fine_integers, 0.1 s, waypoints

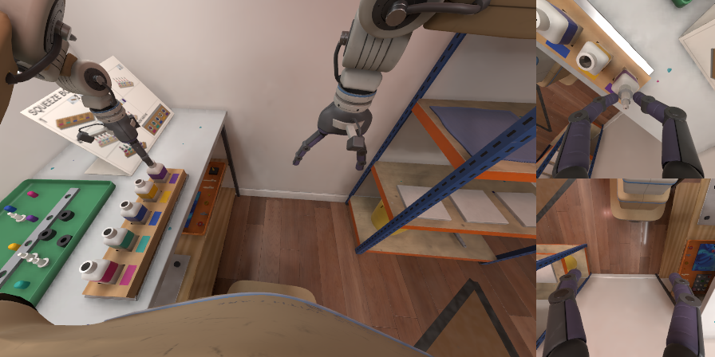R 397 -100 1067, 0 0 -100, 0 100 0, 126, tips 0 -74 146, 0 74 147. L 438 419 982, 2 -1 -100, 67 75 1, 20, tips 0 19 146, 0 -18 146. Base. Camera 96 10 1377, 61 7 -79, 11 -99 0
39739,-9954,106690,-2,-31399,40,12610,0,-7440,14611,0,7365,14673,43761,41932,98234,11132,29199,-3,2024,0,1881,14610,0,-1803,14624,0,0,0

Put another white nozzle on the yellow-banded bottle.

39747,-9997,106681,-3,-31409,23,12610,0,-7436,14613,0,7360,14675,43402,42185,100460,11180,29290,81,2667,0,2175,14608,0,-2157,14624,-24,24,-9
